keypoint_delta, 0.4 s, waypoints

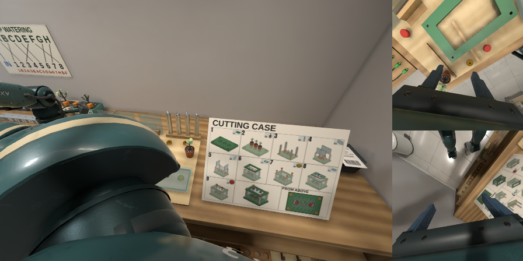R 315 156 -4, 0 100 0, -61 0 80, 110. L -449 396 389, 1 100 0, 52 0 -85, 66. Base. Head 53 38. Camera 539, 0 62 78, 100 0 0

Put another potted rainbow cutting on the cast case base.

R500500500 L413518478502500501498500499 B500500500
